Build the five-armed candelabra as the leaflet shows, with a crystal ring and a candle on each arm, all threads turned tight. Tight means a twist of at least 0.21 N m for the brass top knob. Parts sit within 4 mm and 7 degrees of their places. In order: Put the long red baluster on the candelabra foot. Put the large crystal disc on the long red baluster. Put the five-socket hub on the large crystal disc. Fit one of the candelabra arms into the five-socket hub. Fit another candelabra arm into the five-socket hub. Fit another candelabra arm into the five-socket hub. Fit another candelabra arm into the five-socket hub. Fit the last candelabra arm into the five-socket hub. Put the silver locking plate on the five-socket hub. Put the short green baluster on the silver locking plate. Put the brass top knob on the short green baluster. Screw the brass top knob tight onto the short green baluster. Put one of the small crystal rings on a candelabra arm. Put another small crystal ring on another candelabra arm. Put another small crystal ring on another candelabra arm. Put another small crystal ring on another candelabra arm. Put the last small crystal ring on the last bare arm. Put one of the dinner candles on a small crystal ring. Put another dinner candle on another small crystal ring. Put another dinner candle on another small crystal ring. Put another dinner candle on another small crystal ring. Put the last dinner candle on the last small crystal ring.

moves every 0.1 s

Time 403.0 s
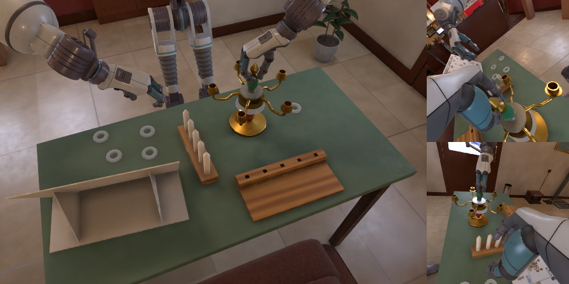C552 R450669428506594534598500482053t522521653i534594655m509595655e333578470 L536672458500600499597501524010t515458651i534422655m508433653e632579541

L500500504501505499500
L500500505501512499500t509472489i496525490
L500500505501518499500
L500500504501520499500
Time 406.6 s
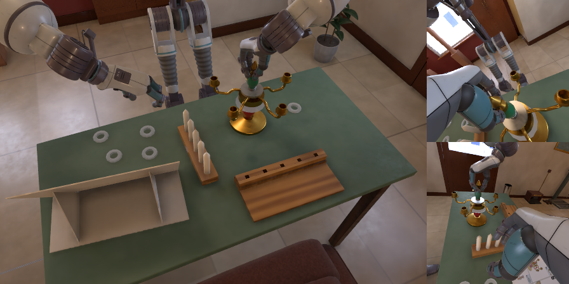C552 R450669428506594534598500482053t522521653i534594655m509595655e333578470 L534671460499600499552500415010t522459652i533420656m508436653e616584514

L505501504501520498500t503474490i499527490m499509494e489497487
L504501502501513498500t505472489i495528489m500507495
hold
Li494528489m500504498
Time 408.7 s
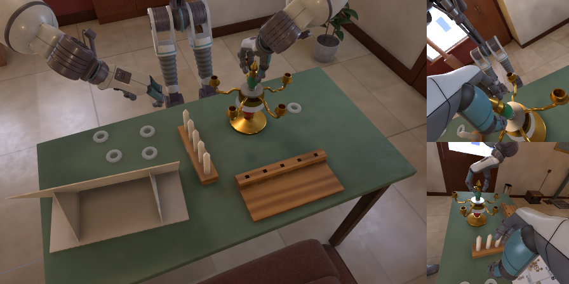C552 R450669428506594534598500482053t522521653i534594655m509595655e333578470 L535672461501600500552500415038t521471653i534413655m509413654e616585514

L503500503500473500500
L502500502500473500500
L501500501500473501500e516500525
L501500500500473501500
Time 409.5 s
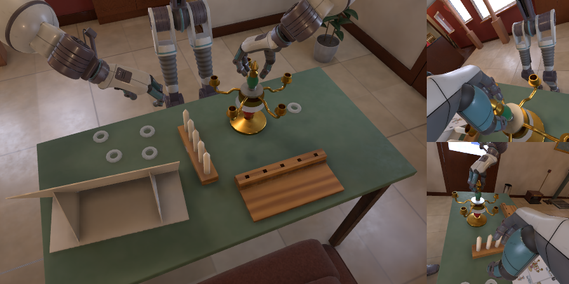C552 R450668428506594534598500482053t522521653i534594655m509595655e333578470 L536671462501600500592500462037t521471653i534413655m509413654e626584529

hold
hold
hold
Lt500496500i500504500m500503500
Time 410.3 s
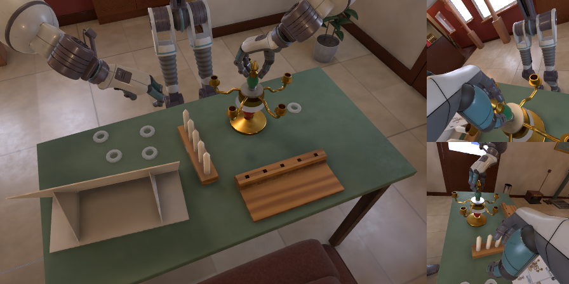C552 R450669428506594534598500482053t522521653i534594655m509595655e333578470 L536672462500600500593500462024t521464654i534421655m509420654e626585530

Lt500495500i500506500m500505500
Lt500500499i500506500m500505500
Lt501488497i499506498m499505498
Lt502475492i498511496m499510495
Lt504464486i497515493m499515492
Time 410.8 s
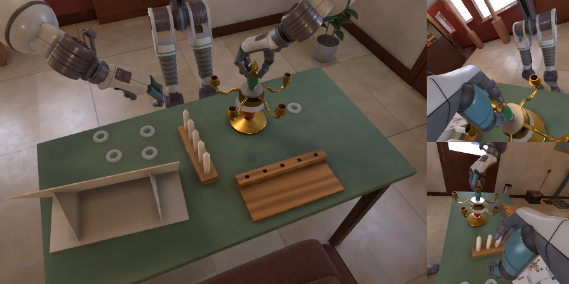C552 R450669428506594534598500482053t522521653i534594655m509595655e333578470 L536672462500600500593500462018t521462653i534424655m509423654e626585530

L500500500500503500500
L500500500500509500500i497517494m499517493e496497491
L500500500500513499500
L499500500500515499500
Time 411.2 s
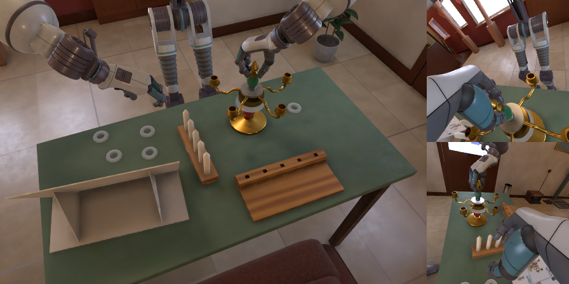C552 R450669428506594534598500482053t522521653i534594655m509595655e333578469 L536672462500600500588500453017t523461653i533424655m508423654e625584527

L500500501500515499500
L500500501500515499500
L500500501500511499500t498467487
L500500501501506499500
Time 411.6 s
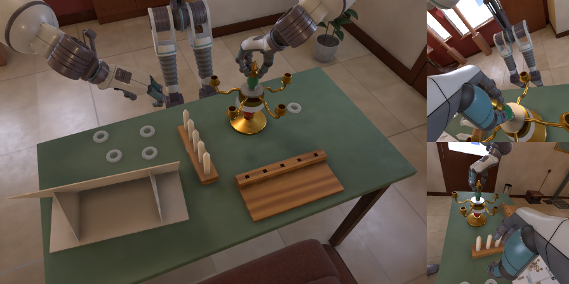C552 R450669428506594534598500482053t522521653i534594655m509595655e333578470 L536672461499600500577500437016t527461653i533424655m508424654e622585522

hold
hold
L500500501500507499500t495467487m500514493e495495493
L500500501500514499500
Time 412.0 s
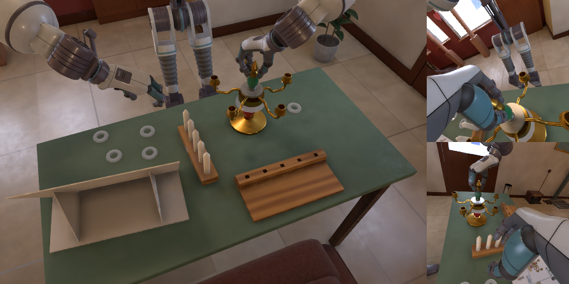C552 R450669428506594534598500482053t522521653i534594655m509595655e333578470 L536672461499600500574501433016t527461653i533424655m508424654e621585521

L500500501500518499500
L499500501500518499500
L500500501500518498500t492467487
L500500501500517498500e489495485
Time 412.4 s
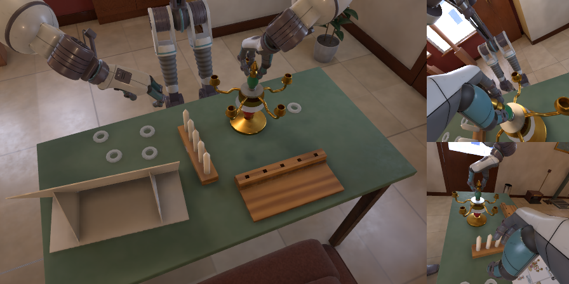C552 R450669428506594534598500482053t522521653i534594655m509595655e333578469 L536672461499600500556500417016t529460653i533424655m507425653e617585516

L500500501500511499500t489467486
hold
L500500501500502499500
Lt488467486
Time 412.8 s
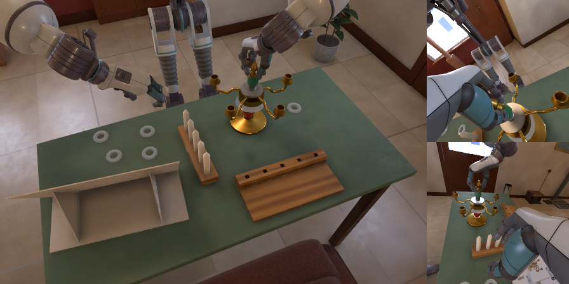C552 R450669428506594534598500482053t522521653i534594655m509595655e333578470 L536672461499600500549500413016t529461653i533424655m507425653e616584514

hold
Lt496476492i499514495m501510496
Lt496491498i500505499m500503499
Lt500501500i499500500m500499500
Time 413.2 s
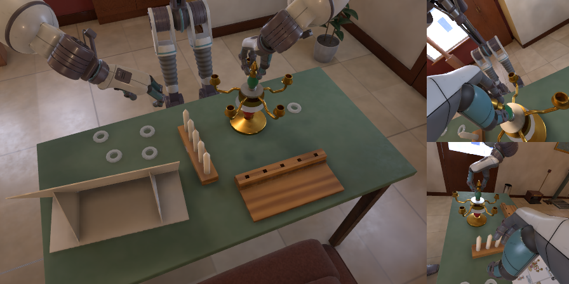C552 R450669428506594534598500482053t522521653i534594655m509595655e333578470 L536672461500600500549500413016t530461653i534424655m507425653e616584513

Li499499500
Lt499500500i499499500m500499500
Lt499500500i500498500m500499500
Lt499502500i500496500m500497500
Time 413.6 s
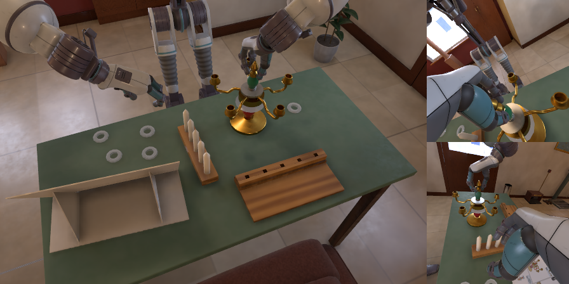C552 R450669428506594534598500482053t522521653i534594655m509595655e333578470 L536672462500600500548500412021t529464654i533421655m507423653e615584513

Lt496506499i500493499m500491500
Lt493509499i500492499m501490500
Lt494506500i501495500m501494501
Lt496502500m501498501
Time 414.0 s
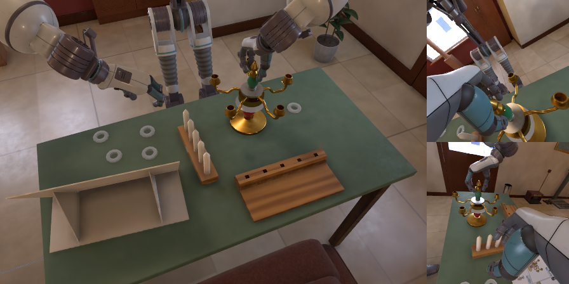C552 R450668428506594534598500482053t522521653i534594655m509595655e333578470 L536672462500600500548500412038t522472653i534413655m508414654e615584513

hold
L500500500500498500500t499499500m501500500
L500500500500487500500
L501500500500476500500e513501518
L501500500500470500500
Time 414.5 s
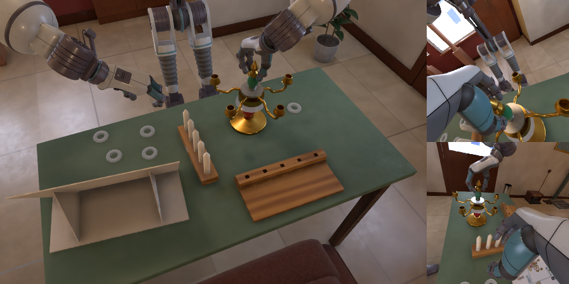C552 R450669428506594534598500482053t522521653i534594655m509595655e333578470 L536672461501600500562500422037t522471653i534413655m509414654e618585517

L501500500499469501500e518499527
L500501501500469501500
L501499500500471501500
L500499500499481501500
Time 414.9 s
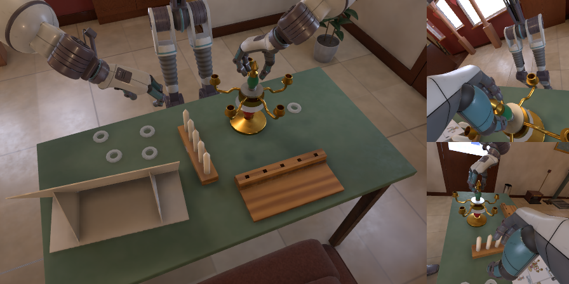C552 R450668428506594534598500482053t522521653i534594655m509595655e333578470 L536672462501600501590499456037t522471653i534413655m509414654e624584527

L500500500499492501500
hold
hold
Lt500499500i500502500m500501500
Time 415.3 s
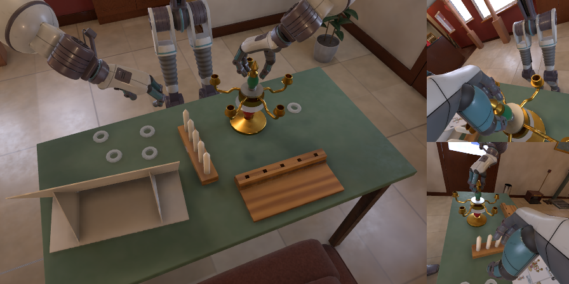C552 R450669428506594534598500482053t522521653i534594655m509595655e333578470 L536672461500600500593500462037t522471653i534413655m509414654e626585529

Lt500495500i500505500m500505500
Li500505500
Lt500496500i500505500m500505500
Lt500496500i500505500m500505500
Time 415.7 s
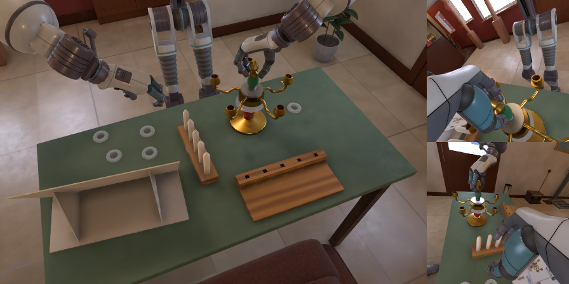C552 R450668428506594534598500482053t522521653i534594655m509595655e333578470 L536672462500600500592500462027t522466653i534419655m509419654e626585530

Li500505500m500505500
Lt500496500i500506500m500505500
Lt499501500i500506500m500500499
Lt500489497i499506498m500505498
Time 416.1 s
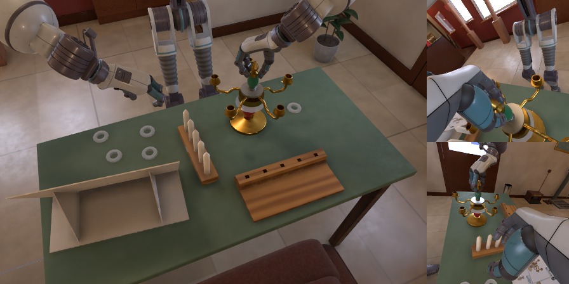C552 R450669428506594534598500482053t522521653i534594655m509595655e333578470 L536672462500600500592500462021t522465653i534424655m509422654e626585530

Lt502475492i498510496m499511495
L501500500500501500500t503473491i497511495m499512495
L500500500500506500500t503477493i498510496m499510496e497497494
L500500500500511500500t503477493i498512496m499512496
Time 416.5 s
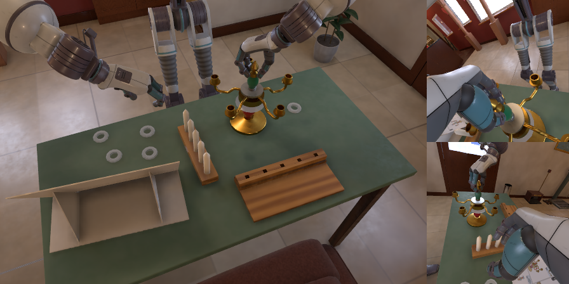C552 R450669428506594534598500482053t522521653i534594655m509595655e333578470 L536672462500600500590500457017t522462653i534424654m508424654e625585529

L500500500500514499500
L500500500500514499500t502475492i498513496m500512495
L500500500500514499500t501472490i498515495m500513494
L500500501501514500500t500469488i497517494m500514494e492498487
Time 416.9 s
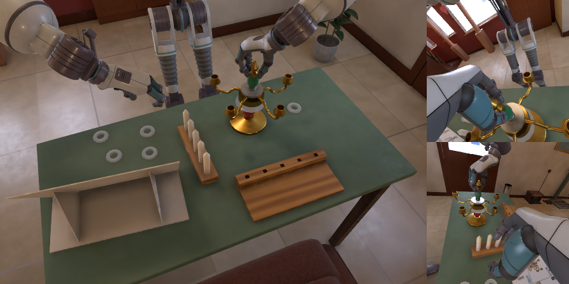C552 R450669428506594534598500482053t522521653i534594655m509595655e333578470 L536672461500600499580500440017t526461653i534424655m508425654e623585524

L500500501501509500500t499468487i497518493m500514493
Lt498468487
L500500501500501499500t497468487
hold
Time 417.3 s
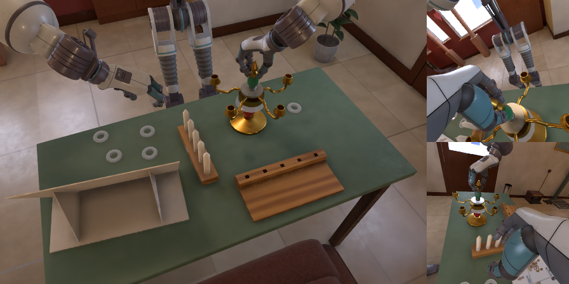C552 R450669428506594534598500482053t522521653i534594655m509595655e333578469 L536672461499600500576501435016t526461653i535425654m508425654e621585522

L500500501500502499500
L500500501500507499500
L500500501500513499500t496468487m500514494
L500500501500517499500
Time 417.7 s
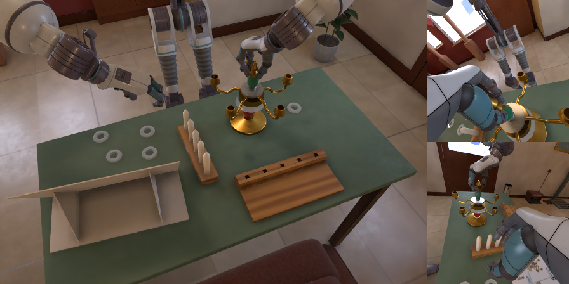C552 R450669428506594534598500482053t522521653i534594655m509595655e333578470 L536672461499600500568500427015t528461653i535425654m508426654e620585520

L500500502500518499500t494468487e489497485
L501500502500517499500
L501500502500516498500t491468487m500512494
L501500502500511498500
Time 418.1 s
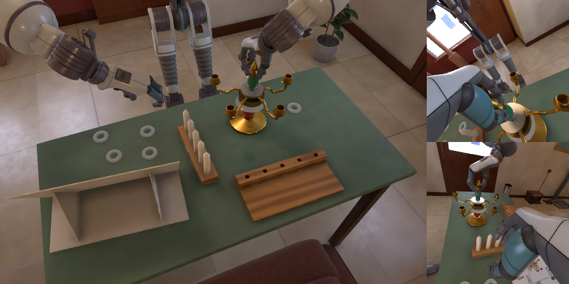C552 R450669428506594534598500482053t522521653i534594655m509595655e333578470 L536672461500600500550500414015t531461653i534425654m508427653e616585515

Lt488468487m500511495
hold
Lt486468487i497516494
Lt496477492i497512496m500508497
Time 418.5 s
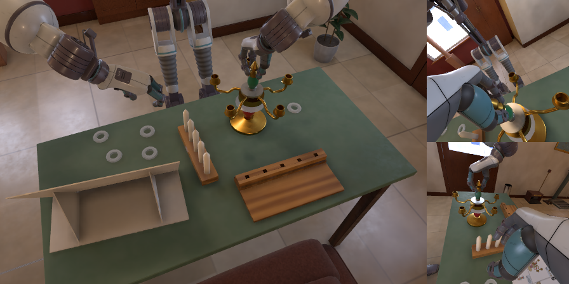C552 R450669428506594534598500482053t522521653i534594655m509595655e333578470 L536672461500600500549500413015t530461653i534425654m507427653e616584514

Lt496492498i499504499m500503499
Lt500501500i500499500m500499500
hold
L502500501500501500500t499500500i500499500m501499500
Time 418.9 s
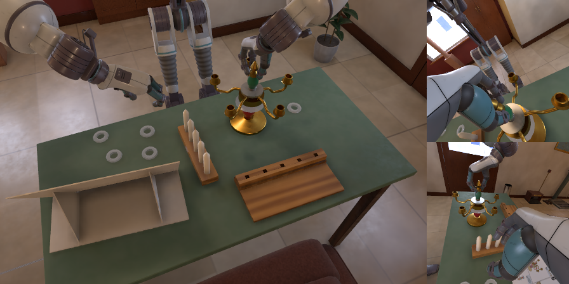C552 R450669428506594534598500482053t522521653i534594655m509595655e333578470 L536672462500600500548500412019t531463653i534424654m507425654e616584513

L501500500t499500500m500499500
Lt500502500i500497500m500498500
Lt497506500i500493500m500492500
Lt493510500i500490500m501486500
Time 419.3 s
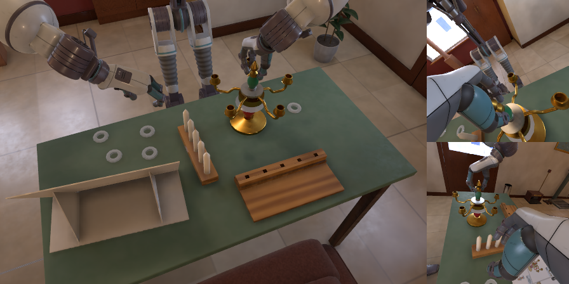C552 R450669428506594534598500482053t522521653i534594655m509595655e333578469 L536672462500600500548500412028t529467653i534418654m508419654e616584514

Lt493508500i500491500
Lt495504500m501494501
Lm501499501
Lt498500500
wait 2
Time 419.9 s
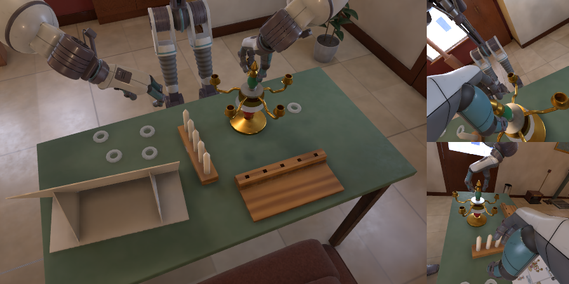C552 R450669428506594534598500482053t522521653i534594655m509595655e333578470 L536672462500600500548500412042t522473653i534411654m509411655e616584513

hold
L500499500
L500492500i499500500
L500484500e501490501
L500475500e501485502
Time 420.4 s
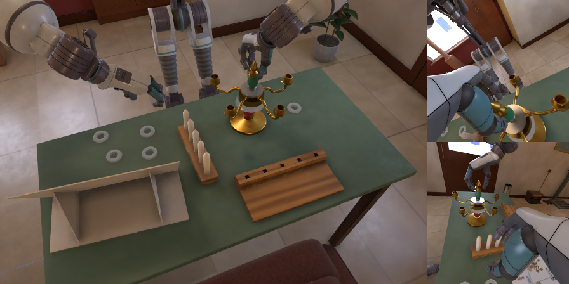C552 R450669428506594534598500482053t522521653i534594655m509595655e333578470 L536667462500600500548500412042t522473653i533411654m509411655e616583514

L500469501e501484503
L500463500e502482504
L500462501e501482503
L500465500e501484503
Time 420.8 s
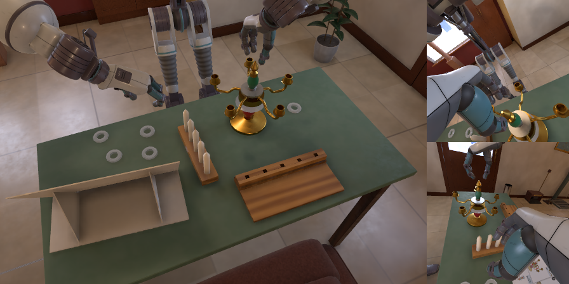C552 R450669428506594534598500482053t522521653i534594655m509595655e333578469 L536652462500600499548499412042t522473653i533411654m509411655e617575516

L500470499e500486502
L500478500
L500485500
L500491500
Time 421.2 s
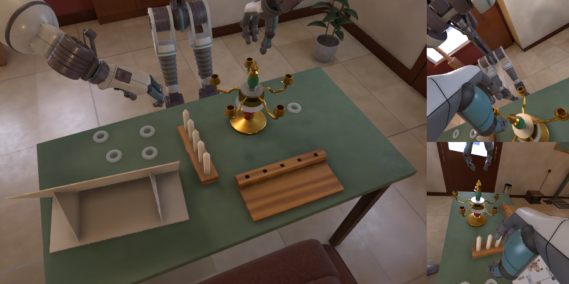C552 R450669428506594534598500482053t522521653i534594655m509595655e333578469 L536643462500600499548499412042t522473653i533411654m509411655e617571517

hold
hold
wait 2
Lt500504501i500494502m499505497
Lt499516502i496481503m498521484
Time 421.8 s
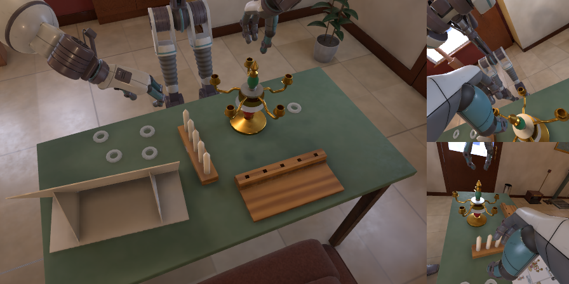C552 R450669428506594534598500482053t522521653i534594655m509595655e333578470 L536643462500600500548500412045t521476654i533407656m508415652e617570517

Lt500530501i495470501m498532463
Lt500534498i491471497m500527453
Lt501524496i493480495m501511463
Li494490497m501502478
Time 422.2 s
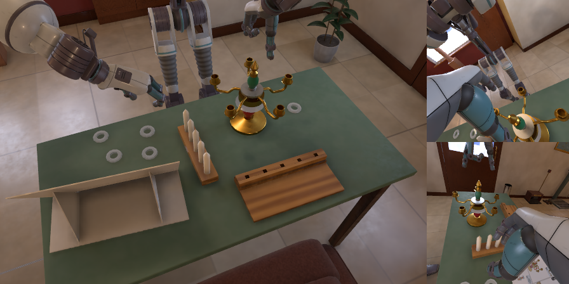C552 R450669428506594534598500482053t522521653i534594655m509595655e333578470 L536643462500600500548500412082t521512653i524373654m508445601e617570517

Lm501500490
Lm500500495
hold
Lm500500499
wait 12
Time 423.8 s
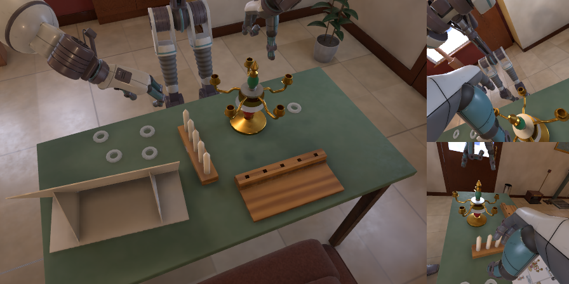C552 R450669428506594534598500482053t522521653i534594655m509595655e333578470 L536643462500600500548500412086t522514652i522371653m508446593e617570517

L505504496501497499500t500493502i500508502
L510507492502493498500t500490502i500512502
L515511488504490498500t500487501i500513501
L518513485504487498500t500488500i500511500e501504500
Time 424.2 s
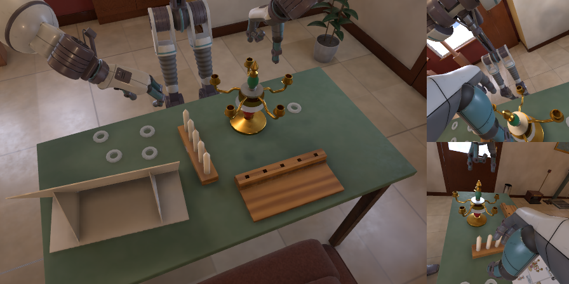C552 R450669428506594534598500482053t522521653i534594655m509595655e333578470 L541646458502600504557502418066t522501654i522385655m508446593e617572517

L522516482504485497500t499491500i499510500e501505500
L524518481505483496500t499491500i499510499e501507500
L525518480505482496500t500491499i500510493e500509499
L525519480505482496500t500491495i502510488e499509499
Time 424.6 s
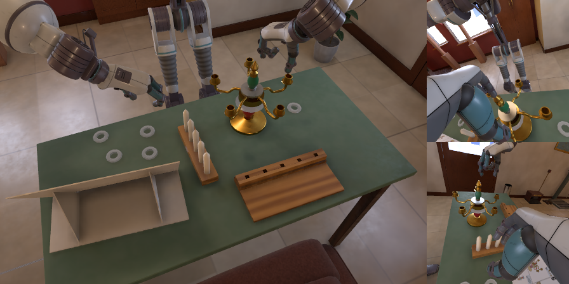C552 R450669428506594534598500482053t522521653i534594655m509595655e333578470 L551654451505599513576504435046t521489653i521400650m508446593e617575516

L525518480505482496500t501491489i501505492e499509498
L525519480505483496500t502492493i500501500e498509497
L525521482505483496500t501490503i501510499m500500497e499511497
L524520484504482496500t501501500i501501496m500500499e500510499
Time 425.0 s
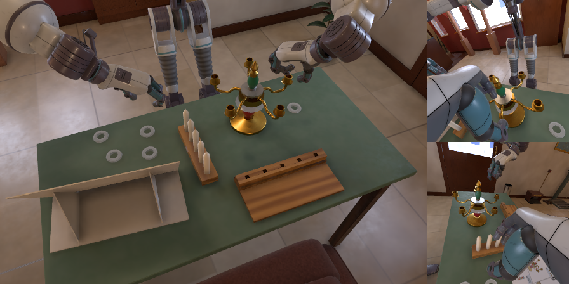C552 R450669428506594534598500482053t522521653i534594655m509595655e333578470 L561661443506597523590504457031t523478649i523408645m508445592e616579515

L522521488505482497500t500499496i500499500e501510501
L521523493505482498500t500492493i500504501m500500498
L520524497505483498500t501483493i502515498m500500496
L519525501505483498500t501486496
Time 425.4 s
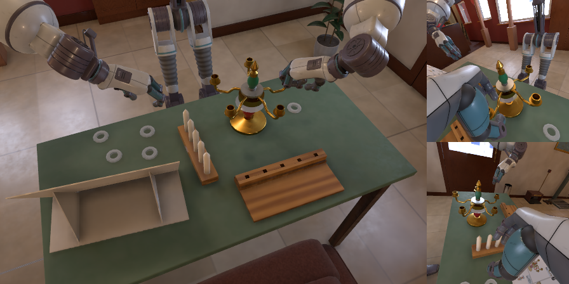C552 R450669428506594534598500482053t522521653i534594655m509595655e333578470 L570671441502595532598504482016t524467640i524416643m508445589e617585516

L517527505505482499500t500493498i501506498m500500496e508512512
L516529510506482499500t499514501i499487500m500500505
L514529514506482500500t500507496i500494494
L513531519506482501500t501507495i500494493m500500505
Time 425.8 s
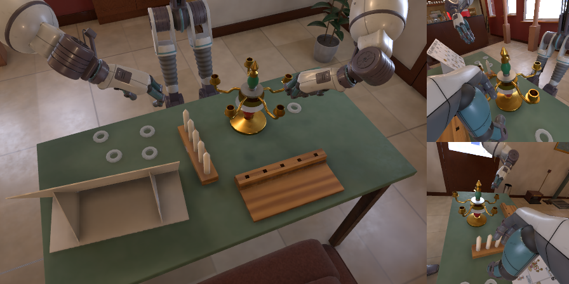C552 R450669428506594534598500482053t522521653i534594655m509595655e333578470 L576683446493591540600504509023t524472638i525412638m508446593e621591521

L512532523505482501500t500505497i499495497e515514526
L511533526505482501500t498508503i498492505e515512528
L509533528505482502500e515514530
L508536531506482503500
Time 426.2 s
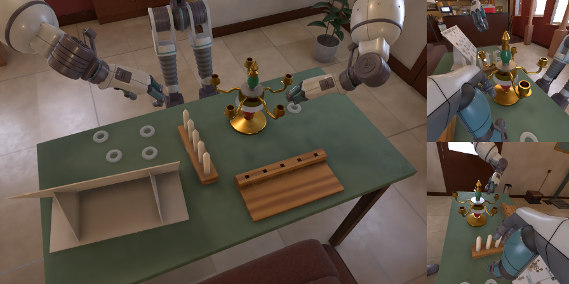C552 R450669428506594534598500482053t522521653i534594655m509595655e333578470 L579697457480587545594504535035t522480639i523404641m508446593e627597533

L508535531506482503500t500501501e515524538
L510534531505482502500e514523539
L509534532505483502500e511518537
L509532530505483502500t501500500e509513533
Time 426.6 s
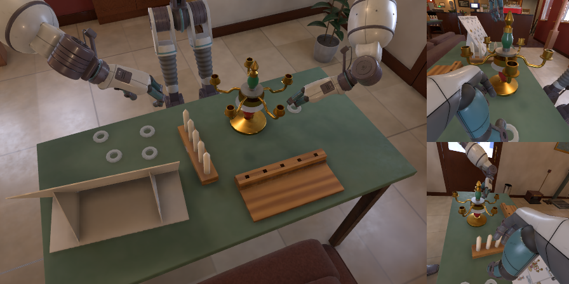C552 R450668428506594533598500482053t522521653i534594655m509595655e333578470 L582711470466582545582503557035t522480640i523404641m508446593e632605548

L507529526505485502500e507514529
L506526523504487502500e505517528
L504518516503490501500e503513523
L503512511501493501500
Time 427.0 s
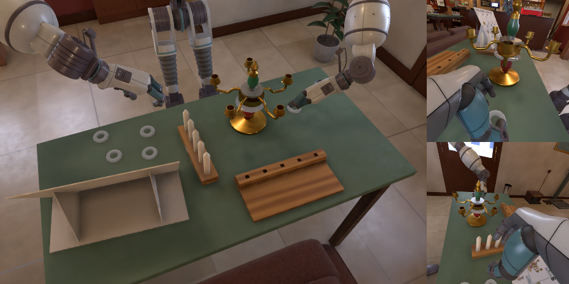C552 R450668428506594533598500482053t522521653i534594655m509595655e333578470 L584720478456579543571501571035t523480640i523404641m508446593e634611559

L501508507501497500500
hold
L500499499500500500500
hold
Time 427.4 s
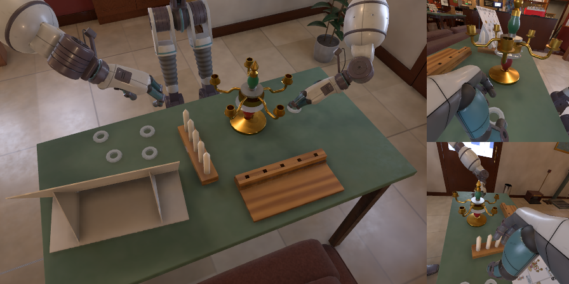C552 R450669428506594534598500482053t522521653i534594655m509595655e333578470 L584721480455579543569500572035t523480640i523404641m508446593e634612561

L500501500
L499507498
L499514497499501500500
L499519497e494519496
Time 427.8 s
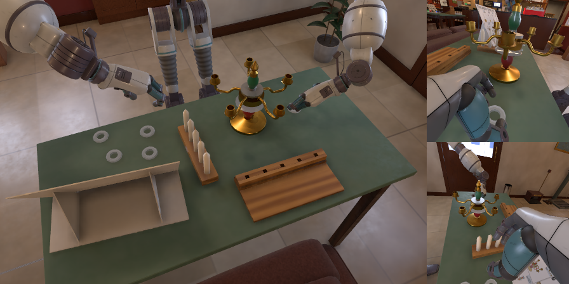C552 R450669428506594534598500482053t522521653i534594655m509595655e333578470 L583725479456579543570501571035t523480640i523404641m508446593e633614559

L500520498
L500519501500500500500
L500513500
L501507500
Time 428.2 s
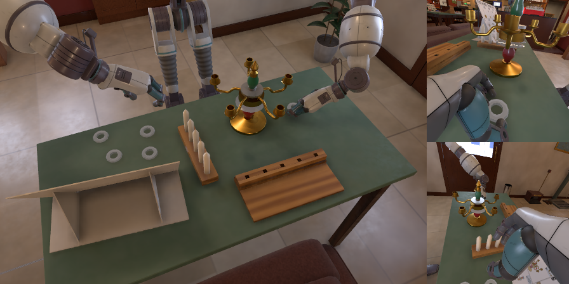C552 R450668428506594534598500482053t522521653i534594655m509595655e333578470 L584732479455579543570501571035t523480640i523404641m508446593e631621558

L500503500
hold
Lt499500500
Lt500498497i501501497
L499502501t500495494i501505494
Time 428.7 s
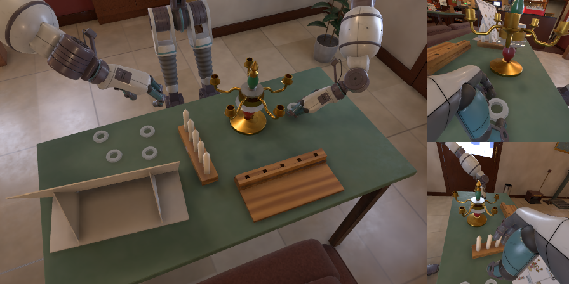C552 R450669428506594534598500482053t522521653i534594655m509595655e333578470 L584732479456579543570501571033t524479638i524405639m508446593e631621558

L499503501
L499502501t500500501i500500501
L499502501t500498502i500504501m500500498
Lt500493502i501508500m500501496
